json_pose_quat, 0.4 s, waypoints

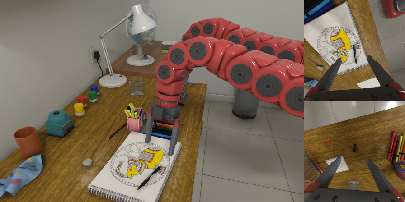R 720 -390 107, 16 -6 -98, 30 95 -1, 80. L 718 57 117, 10 24 -97, -92 40 0, 80. Camera 595 562 578, 24 -83 -50, -96 -27 -2
{"right": {"position": [0.720, -0.390, 0.107], "rotation": [0.086, 0.153, 0.984, -0.016], "gripper": 0.080}, "left": {"position": [0.718, 0.057, 0.117], "rotation": [0.108, -0.545, 0.829, 0.072], "gripper": 0.080}}

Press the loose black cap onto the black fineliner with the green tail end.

{"right": {"position": [0.720, -0.390, 0.082]}, "left": {"position": [0.718, 0.058, 0.092]}}
